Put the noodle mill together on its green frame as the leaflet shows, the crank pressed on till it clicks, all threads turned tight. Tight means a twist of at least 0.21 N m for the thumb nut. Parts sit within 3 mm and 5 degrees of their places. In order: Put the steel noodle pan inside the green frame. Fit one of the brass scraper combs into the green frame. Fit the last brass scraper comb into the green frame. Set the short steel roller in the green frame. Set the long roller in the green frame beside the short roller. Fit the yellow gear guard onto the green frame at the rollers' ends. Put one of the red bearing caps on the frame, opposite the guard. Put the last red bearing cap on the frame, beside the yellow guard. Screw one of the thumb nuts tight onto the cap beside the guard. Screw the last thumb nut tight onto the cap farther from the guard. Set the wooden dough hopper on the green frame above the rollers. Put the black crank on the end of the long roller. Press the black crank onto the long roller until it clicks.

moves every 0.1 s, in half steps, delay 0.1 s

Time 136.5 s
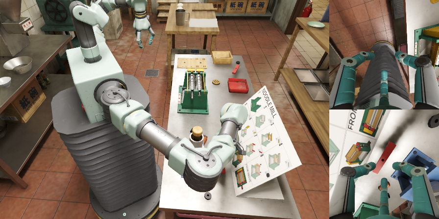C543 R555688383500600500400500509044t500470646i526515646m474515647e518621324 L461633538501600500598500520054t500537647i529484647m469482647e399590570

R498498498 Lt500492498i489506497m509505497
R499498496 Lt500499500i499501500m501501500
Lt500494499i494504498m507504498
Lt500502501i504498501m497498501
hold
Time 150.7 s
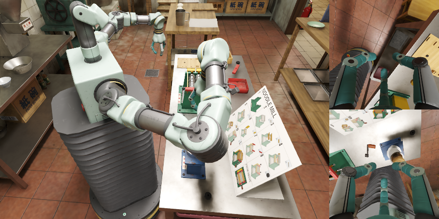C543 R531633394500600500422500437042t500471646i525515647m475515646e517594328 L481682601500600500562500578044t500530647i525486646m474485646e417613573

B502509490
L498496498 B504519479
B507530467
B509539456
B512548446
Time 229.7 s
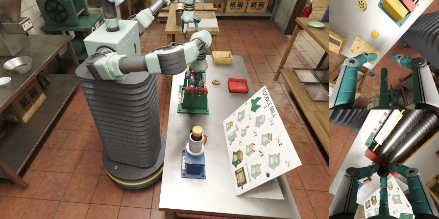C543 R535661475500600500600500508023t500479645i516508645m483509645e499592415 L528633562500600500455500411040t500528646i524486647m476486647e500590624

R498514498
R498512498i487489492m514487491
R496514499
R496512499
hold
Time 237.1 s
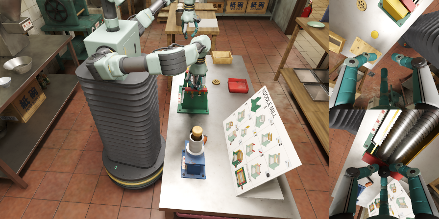C543 R535666475500600500600500506027t500479646i518511647m481510647e500593415 L528633562500600500455500411040t500528646i524486647m476486647e500590624

R498498500500590500500t500506497i490494495m511495495
R496498501500636500500t500511494i484490490m518491490
R496496501500658500500t500513494i481490490m519489490
R496496501500664500500t500513494i481490490m519489489e505526493
R498496500500666498500t500515493i479489488m521488488
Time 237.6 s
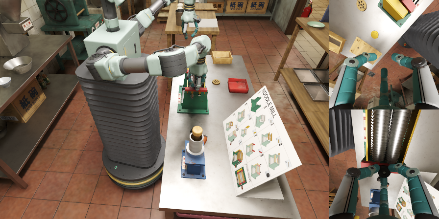C543 R535666475499600499584500445023t500481645i517509646m483509646e500594415 L528633561500600500455500411040t500528646i524486647m476486647e500590624

R498496500500668498500t500517491i476487485m523487485
R498496498500668498500i475487484m524486484
R498496498500668498500t500517491
R498494498500666498500
R498494498500666500500
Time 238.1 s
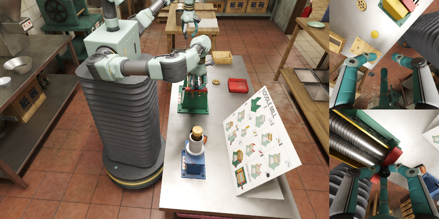C543 R535666475500600499487499401022t500481645i517509646m483509646e501599414 L528633562500600500455500411040t500528646i524486647m476486647e500590624

R498494498500666500500e506534497
R496494499500668500500
R496494499500668498500
R496494499500668498500
R496496499500668498500
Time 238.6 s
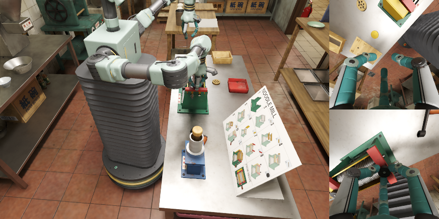C543 R535667475500600500405500467022t500481645i517509646m483508646e502605413 L528633562500600500455500411040t500528646i524486647m476486647e500590624

R496494499500668500500
R496494499500668500500
R496494499500666500500e507542507
R496494499500666500500
R496494499500666500500
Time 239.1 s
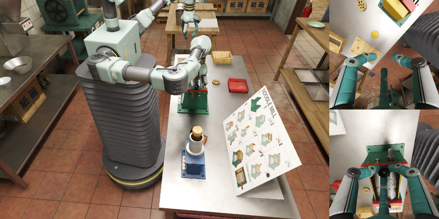C543 R535667475500600500422500563022t500481645i517509646m483508646e502611413 L528633562500600500455500411040t500528646i524486647m476486647e500590624

R496494499500668500500
R496494499500668500500t500512495i482491490m518492491
R496494501500668500500t500513493i480489488m520491489
R496494501500666500500t500516492i478488486m522489487
R496494501500658500500t500513494i482490490m518491490
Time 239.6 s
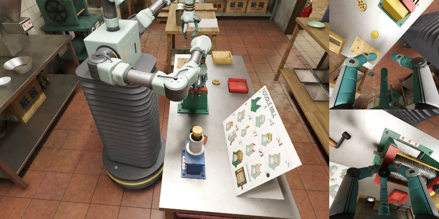C543 R535667475500600500522500598023t500481645i517509646m483509646e503620413 L528633562500600500455500411040t500528646i524486647m476486647e500590624

R496494501500618500500t500504498i493497497m506497497
Rt500499500i501501500m499500500
Rt500498500i502501500m498501500
Rt500497500i503502500m498502500
Rm498501500
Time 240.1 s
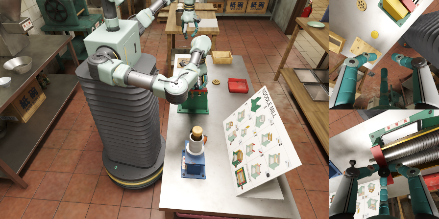C543 R535666475500600500582500558027t500478646i518510646m481510646e503625415 L528633562500600500455500411040t500528646i524486647m476486647e500590624

Rt500498500
Rt500499500
Ri501501500m499501500
Rt500499500i502501500m499502500
Rt500498501i502501500m499502500
hold
Rm499501500
Ri501501500
hold
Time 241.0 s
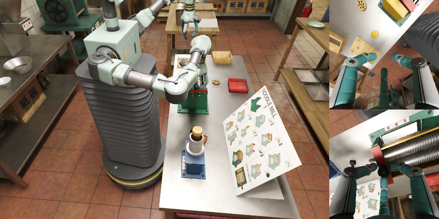C543 R535666475500600500582500557036t500474647i523513646m477513647e503625415 L528633562500600500455500411040t500528646i524486647m476486647e500590624

R498498498500474500500
R498498498500426500500e499486496
R498498498500380500500
R496498499500350500500
R496496499500340500500
R496496499500336500500
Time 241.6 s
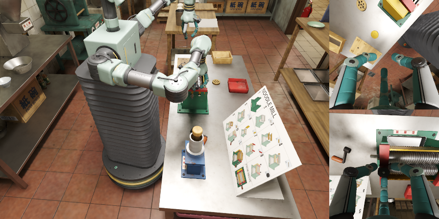C543 R535666475499600500554500584037t500474647i523513646m477513647e503621414 L528633562500600500455500411040t500528646i524486647m476486647e500590624

R496496499500334500500
R498498498500334500500
R498498498502334500500e498468498
R498498498502334500500
R498496498502334500500
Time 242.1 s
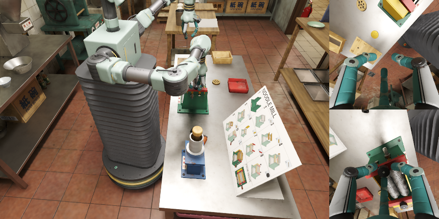C543 R535666475500600499450501587037t500474647i523513646m477513647e503612413 L528633562500600500455500411040t500528646i524486647m476486647e500590624

R496498499500334500500
R496496499500334500500
R496498499500334500500
R498496498500334500500
R498498498500334500500
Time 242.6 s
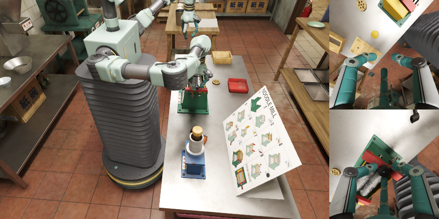C543 R534666475500600500402500483037t500474647i523513646m477513647e502605413 L528633562500600500455500411040t500528646i524486647m476486647e500590624

R498498498500334500500
R498498498500334500500e497478505
R496498499500334500500
R498496498500332500500
R496496499500332502500
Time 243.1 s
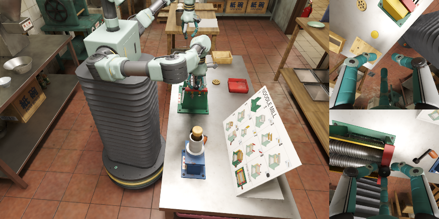C543 R535666475500600499472499404037t500474647i523513646m477513647e501600414 L528633562500600500455500411040t500528646i524486647m476486647e500590624

R498496498500334500500
R498498498500334500500
R498498498500334500500
R498498498500334500500t500505500i496498500m504497500
R496498499500334502500
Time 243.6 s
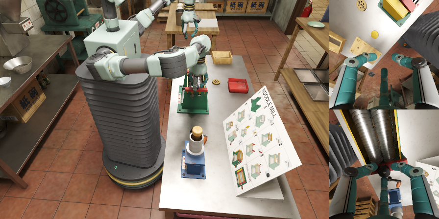C543 R535666475500600499574499433037t500474647i523513646m477513647e500595415 L528633562500600500455500411040t500528646i524486647m476486647e500590624

R498496498500360502500t500505500m504497500
R498496498500406502500t500504500i496498500m505498500
R498496498500480500500m501500500
R498498498500558500500t500503499i497498499m505498498
R498498498500616498500t500509496i491494495m512494494e505522495
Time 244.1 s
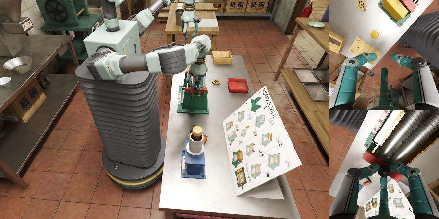C543 R535666475499600499600501507027t500480647i519511646m480510647e500592416 L528633562500600500455500411040t500528646i524486647m476486647e500590624

R498498498500650500500t500514493i484491491m519490490
R498498500500662498500t500515492i482491490m519488489
R498496500500666498500t500515492i482491490m519488489
R498496500500666498500
R498496498500666498500t500517492i479489488m521487487
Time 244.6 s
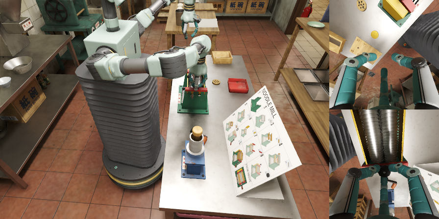C543 R534666475499600499568500427023t500482646i518510645m483510646e501596415 L528633561500600500455500411040t500528646i524486647m476486647e500590624

R498496498500668498500t500518491i477488486m524485485
R498496498500668498500t500519490i476487485m525485484
R498496498500668498500
R498496498500666500500
R498496498500666500500e505538495
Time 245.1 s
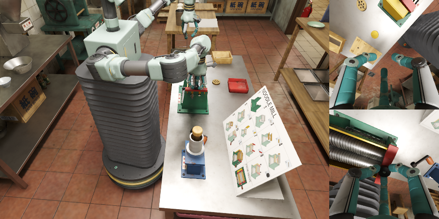C543 R534666475500600499475499403022t500482646i518510645m483509646e501600414 L528633562500600500455500411040t500528646i524486647m476486647e500590624

R498496498500668500500
R496496499500668498500
R495496497500668498500
R495496497500668498500
R495496497500668500500
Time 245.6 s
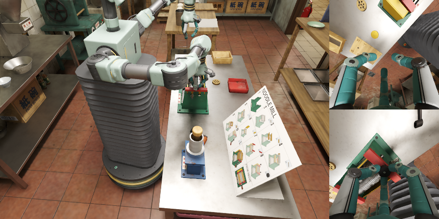C543 R535666475500600500400500491022t500482646i518509645m483509646e502606413 L528633562500600500455500411040t500528646i524486647m476486647e500590624

R496496499500668500500i475488485m523485485
R496494499500666500500
R494494499500666500500
R494496499500666500500
R494496501500666500500e505546507
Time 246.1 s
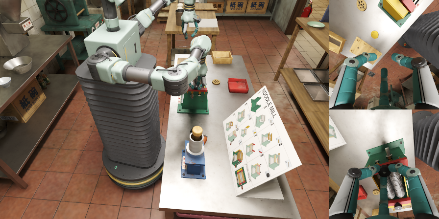C543 R535666475500600500448500585022t500482646i517510645m483508646e503613413 L528633561500600500455500411040t500528646i524486647m476486647e500590624

R496494501500668500500
R496494501500668500500
R496494501500668500500
R496494501500640500500t500510495i487494493m513493493
R496494501500592500500t500499500i499500500m501500500
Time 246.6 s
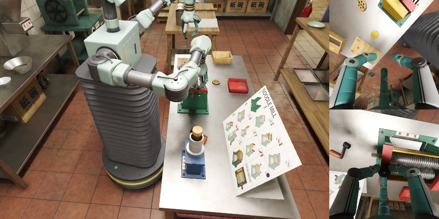C543 R535667475500600500544500590022t500482646i517510645m483508646e503622414 L528633561500600500455500411040t500528646i524486647m476486647e500591624

Rt500499500i501501500m499500500
Rt500498500i502501500m498501500
Rt500497499i503502499m498501499
Ri503502500m498501499
Rt500498500i501501500m498501499
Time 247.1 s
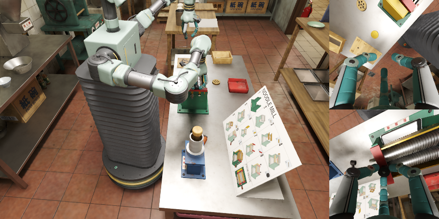C543 R535666475500600500583501556028t500478646i519511646m480510647e503624415 L528633562500600500455500411040t500528646i524486647m476486647e500591624

hold
Rt500498501i501500501m499501501
Ri502501501m499501501
Rm500502501
Rt500499500m500501500
Rt500499500m500501500
Rt500499500
R498498498500492500500
R498498498500452500500
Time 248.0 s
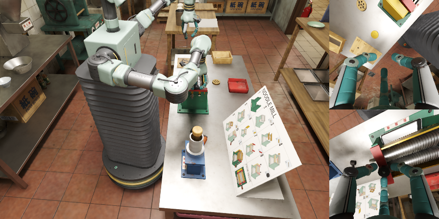C543 R535666475500600500583501556036t500474646i522513646m477513647e503624415 L528633562500600500455500411040t500528646i524486647m476486647e500591624

R498498498500406500500
R498498498500368500500e499468496
R496498499502348500500
R496496499502342500500
R496496499502340500500
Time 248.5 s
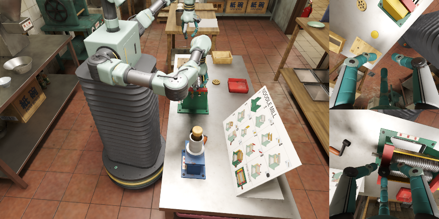C543 R535666475500600499539501592036t500474646i522513646m477513647e503620414 L528633562500600500455500411040t500528646i524486647m476486647e500591624

R498496498500340500500
R498498498500340500500
R498498498500338500500
R498498498500338500500
R496498499500338500500e498470502
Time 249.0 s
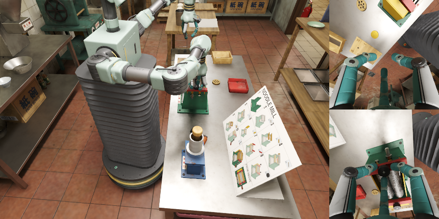C543 R535666475500600500429500571036t500474646i522513646m477513647e502612413 L528633562500600500455500411040t500528646i524486647m476486647e500591624

R496496499500340500500
R496496499500340500500
R498498498500340500500
R498498500502338500500
R498498500502338500500
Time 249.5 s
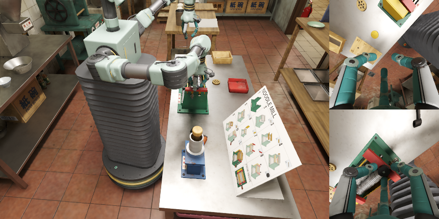C543 R535666475500600499404500471036t500474646i522513646m477513647e502605413 L528633562500600500455500411040t500528646i524486647m476486647e500590624

R498498498500338500500
R498496498500338500500
R496496499500340500500
R498496498500340500500t500504500i497498500m504498500
R498498498500340500500t500505500i496498500m505497500e499486506
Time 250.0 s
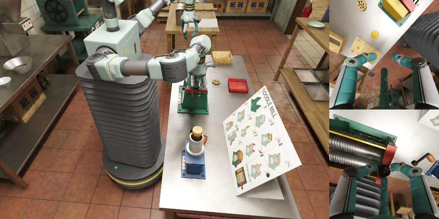C543 R535666475500600500470500405036t500474646i522513646m477513647e501599414 L528633562500600500455500411040t500528646i524486647m476486647e500590624

R498498498500346500500t500505500
R496498499500386500500t500505500i496498500m504498500
R498498498500440500500t500502499i497498499m504498498
R498496498500520500500t500509496i488493494m514493493
R498498498500588500500t500515492i480487488m522489487
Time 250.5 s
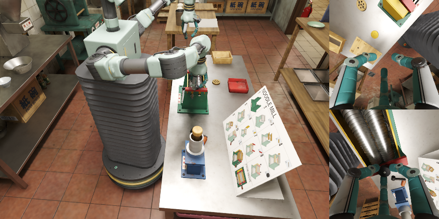C543 R534666475500600500555500417026t500480647i518511647m481510647e500596414 L528633562500600500455500411040t500528646i524486647m476486647e500590624

R498496498500634500500t500517491i478487486m523488486
R498496500500656500500t500516492i478488487m522489487
R498496498500662500500t500517491i477488486m523488486
R498496498500664498500t500512495i482491491m517492491
R498496498500664498500t500514493i480489488m520490488
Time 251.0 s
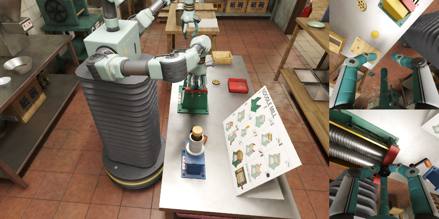C543 R534666475499600500472499404022t500481645i517510646m484509646e501599414 L528633562500600500455500411040t500528646i524486647m476486647e500590624

R498496498500664498500t500516492i478488486m522489487e506534497
R498496498500664500500t500519490i475486484m524488484
R498494498500664500500
R496494499500666500500m524488485
R495494497500666500500
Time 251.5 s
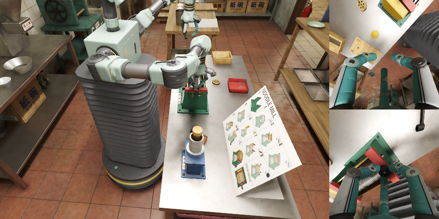C543 R535667475500600500402500481022t500481645i518509646m484509645e502605413 L528633562500600500455500411040t500528646i524486647m476486647e500590624

R495494497500666500500
R496494499500660500500
R496494499500642500500
R494494499500620500500e505534503
R494494499500602500500
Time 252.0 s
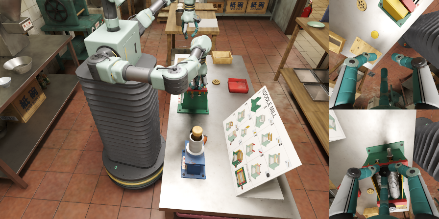C543 R535667475500600500429500570022t500481645i518509646m484509645e502611413 L528633562500600500455500411040t500528646i524486647m476486647e500590624

R494494499500592500500i473488484
R494494499500590500500
R494494499500588500500
R492494501500588500500
R492494501500588500500i472491483m521484485
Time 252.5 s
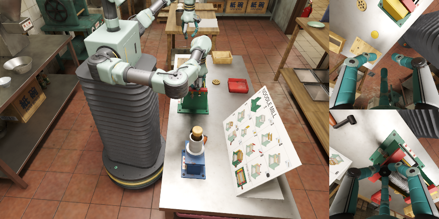C543 R535667475500600500492500600022t500481645i519507646m486512645e503616413 L528633561500600500455500411040t500528646i524486647m476486647e500590624

R494494501500588500500
R496494501500588500500t500518491i471496484m519480485
R496494501500588500500i471498485m518477485
R496494503500590500500i470500485m517476485
R496494503500590500500t501517491m517474484
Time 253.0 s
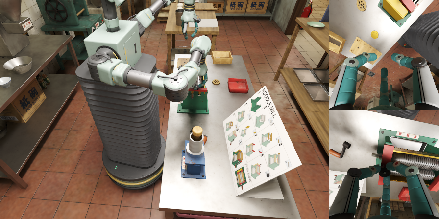C543 R535667475500600500548500588021t500482645i519503645m488515645e503620413 L528633561500600500455500411040t500528646i524486647m476486647e500590624

R498494500500586500500t501517491i469502484m516473484
R498494500500564500500t501517491i469504485m515472484
Rt501517491i469505485m514470484
Rt501517491i468506485m514469484
Rt501517491i468508485m513468484
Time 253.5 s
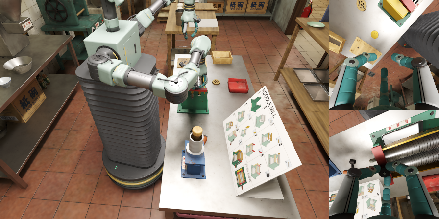C543 R534667475499600499581501559022t500482645i518502644m488516645e503624414 L528633562500600500455500411040t500528646i524486647m476486647e500590624

Rt501517491m513467483
Rt501517491m513466483
Rt501509496i483501493m510483492
Rt500501500i500499500m501500500
Rt500499500i501501500m499501500
Rt500498500i502503500m497501500
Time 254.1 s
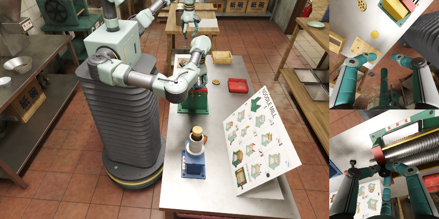C543 R534667475499600500581501558022t500482645i519501645m488517645e503624414 L528633562500600500455500411040t500528646i524486647m476486647e500590624

Rt500497499i502504500m496501500
Rt500494499i504506500m492500500
Rt500493500i503509501m492498501
Rt500495501i502508501m493497501
Ri501506501
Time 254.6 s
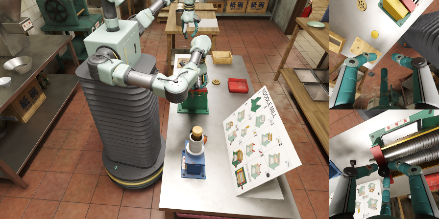C543 R535666475499600500582501557035t500474645i524507645m481518646e503624414 L528633562500600500455500411040t500528646i524486647m476486647e500590624

Rm497498500
Ri500502501
hold
hold
R493478493 L512510514500494500500t500496500i496503500m504502500
R487456484500496500500 L527526534500486500500
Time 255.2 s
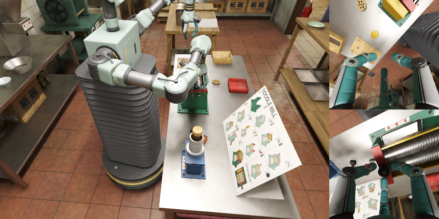C543 R535666475499600500582501557040t500472646i524513647m476514646e503624414 L528633562500600500455500411040t500528646i524486647m476486647e500590624

R469438458500484498500 L549546559500470500500t500498500i499501500m501501500
R451434432500470500500 L564560577500454500500t500495498i493504497m508505497
R436438408500446500500 L574568588500434498500t500499500i499500500m501501500
R427442394500426500500 L579572593502420498500t500493498i490505496m510505496
R425446388500404500500e425454394 L581574595502410498500t500487495i483510491m517509491
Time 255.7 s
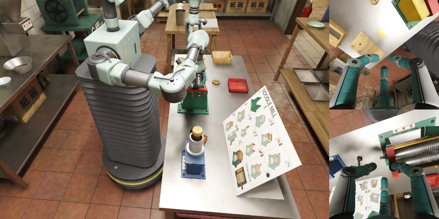C543 R530658469500600500577500564040t500472646i524514647m476514646e499616406 L536640570499600500470500405028t500523645i519489645m481489646e498597628

R425450388500390500500 L581574597502406500500t500501501i502499501m497498501
R423452388500380502500 L582574599502404500500t500506503
R423454388500376502500 L584574599502402498500
R422454386500374502500 L584576599502402498500
R422456386500374500500 L583574597502402498500
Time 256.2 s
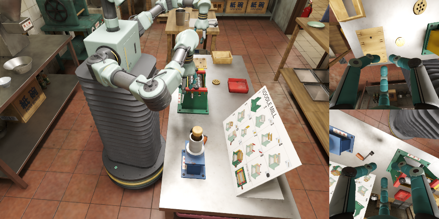C543 R515647445500600500512500599040t500472646i524514647m476514646e483607385 L554657591499600500536500407026t500522646i518490646m482489646e496606631

R422456386500374500500 L581574597502404498500
R422458386500374500500 L581574595502404498500
R423460388498374500500 L581574595502404498500
R425462394498378500500 L580572591500406498500
R433466405498390500500 L573564584500414498500
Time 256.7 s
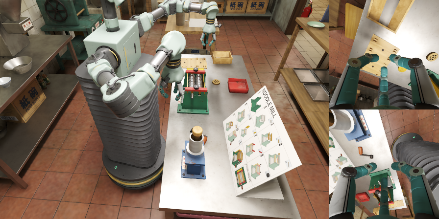C543 R500639423500600500434500575040t500472646i524514647m476514646e458598370 L570672610499600500585501448029t500523647i519489646m480488646e502611628

R441470418500406500500 L563554571500426498500
R454476434500430500500 L551542555502446498500
R464482451500452500500 L538530539502462498500
R477488469 L522518523
L510508511502490498500
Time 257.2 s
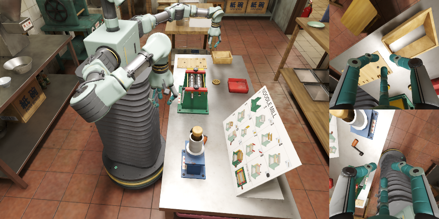C543 R490634408500600500403500525040t500472646i524514647m476514646e438596364 L583683624499600500600501493030t500523647i519489646m480488646e513617618

hold
R498498498500498500500
R498498500
hold
hold
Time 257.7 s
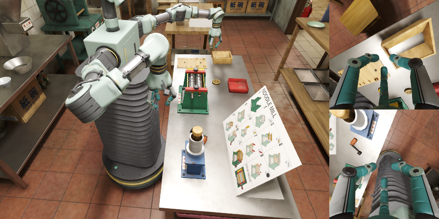C543 R488633406500600500402500519040t500472646i524514647m476514646e436596363 L584684626500600500600500498030t500523647i519489646m480488646e514618616

hold
hold
L496494499
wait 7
L498518498
L500538500
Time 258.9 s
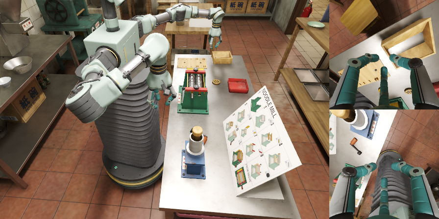C543 R488633406500600500402500519040t500472646i524514647m476514646e436596363 L584684626500600500600500497030t500523647i519489646m480488646e514618617

L500558500
L500564500
L500562498
L498556498
L498538498
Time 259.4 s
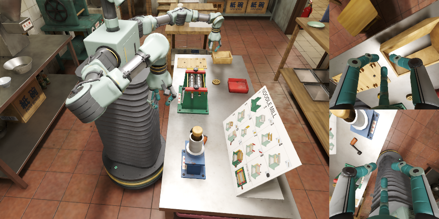C543 R488633406500600500402500519040t500472646i524514647m476514646e436596363 L585694626500600500600500497030t500523647i519489646m480488646e516623615

hold
hold
Lt500495500i497502501m503502501
hold
Lt500494500i496502500m504503500
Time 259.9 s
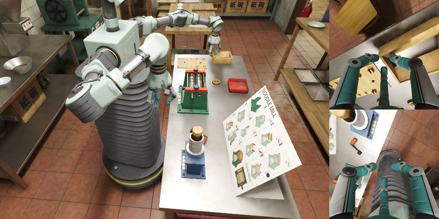C543 R488633406500600500402500519040t500472646i524514647m476514646e436596363 L585699626500600500600500497029t500523647i519489646m480488646e517626614

Lt500494500i495503500m505503500
Lt500495500i495503500m505503500
Lt500494500i495503500m505503500
Lt500494500i495503500m506503500
Lt500499499m506503499
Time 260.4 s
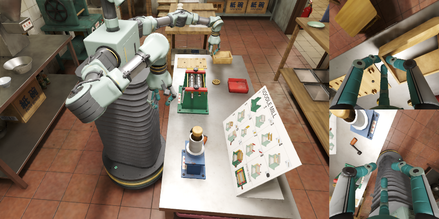C543 R488633406500600500402500519040t500472646i524514647m476514646e436596363 L585699626500600500600500497014t500514647i513493647m486492647e517626614

Li499501499m506504499
Lt500489495i489507493m510507494
Lt500473485i473517478m525516479
Lt500463472i463523461m535523461
Lt500462468i463525457m536525456
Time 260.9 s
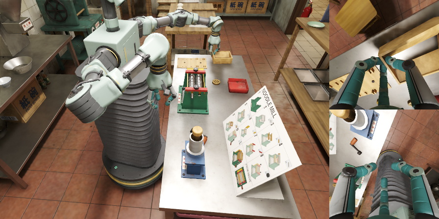C543 R488633406500600500402500519040t500472646i524514647m476514646e436596363 L585699626500600500600500497002t500510647i506494645m494494646e517626614

Lt500463469i465525459m535525458
Lt500464470i464524457m536524456
hold
hold
L491474491
L483452478500504498500
